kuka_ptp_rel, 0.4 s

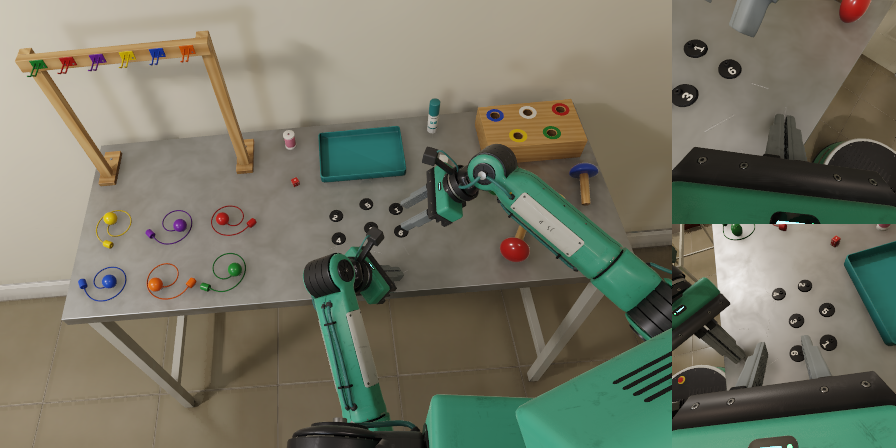R joints 49 2 -52 73 -113 71 -43, 631 161 94, 0 69 -73, 100 1 0, 43. L joints 4 -7 14 113 33 -96 119, 535 185 16, 40 -58 -71, -82 -57 0, 2. Torso joints 664. Camera 1 202 1039, 54 9 -84, 6 -100 -7

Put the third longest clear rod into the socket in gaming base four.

R: PTP_REL {A1 0.03, A2 -0.02, A3 0.01, A4 -0.09, A5 0.04, A6 0.03, A7 -0.03}
R: GRIP(16.1)
L: PTP_REL {A1 0.54, A2 0.19, A3 -0.04, A4 0.70, A5 0.10, A6 -1.01, A7 0.48}
L: GRIP(0.0)
